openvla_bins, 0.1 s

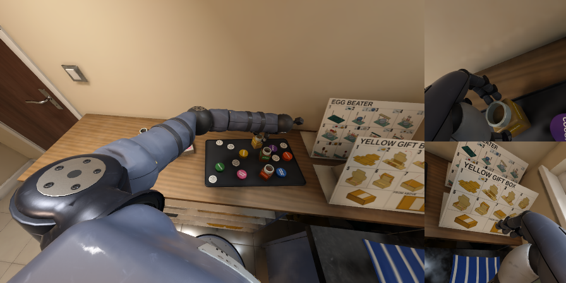R 498 179 195, 0 64 77, 55 -64 53, 96, tips 15 -12 123, 21 106 124, 4 106 125, -13 107 122, -28 104 102. L 247 -23 740, 0 63 77, 25 75 -61, 46, tips 15 -16 124, 24 -77 125, 6 -78 125, -10 -41 66, -21 -39 59. Base. Head 34 50. Camera 634, 0 -64 -77

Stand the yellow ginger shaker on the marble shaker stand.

128 128 128 128 128 128 255 128 128 128 128 128 128 128 128 128 128 128 128 128 128 128 128 128 128 128 128 128 110 128 125 128 128 131 128 128 132 128 128 128 128 128 128 128 128 128 128 128 128
